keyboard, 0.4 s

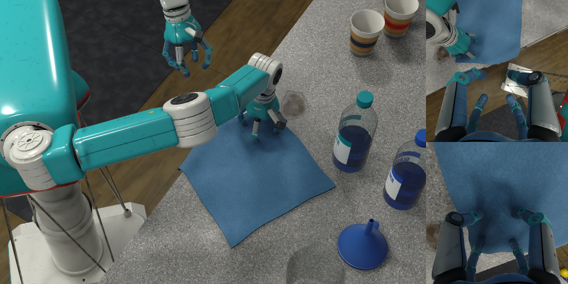R 109 1454 1064, 1 100 -1, -95 1 32, 66, tips 0 -39 123, 40 0 123, 0 40 123, -40 0 123. L -63 1256 1099, 19 93 -32, -25 -27 -93, 52, tips 0 33 123, 33 0 123, 0 -32 123, -32 0 123. Camera 1468, -1 82 57, 100 1 0

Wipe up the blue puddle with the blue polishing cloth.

R> d1 r26 s6 x11 thumb 0 6 0 index -4 0 0 middle 0 -5 0 ring 8 0 -1 L> d9 f5 s7
